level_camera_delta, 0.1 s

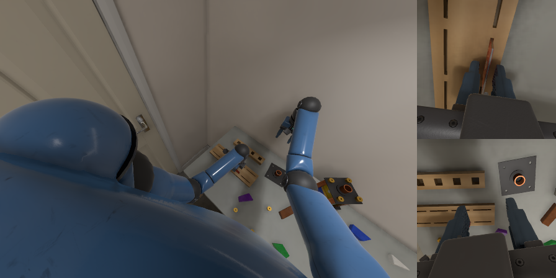R 404 616 422, -1 100 -1, 81 0 -59, 52. L 171 843 343, 0 100 0, -71 0 -70, 21. Base. Camera 891, 0 83 56, 100 0 0

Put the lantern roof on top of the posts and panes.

R501500500 L500500499500500500479 B500500500
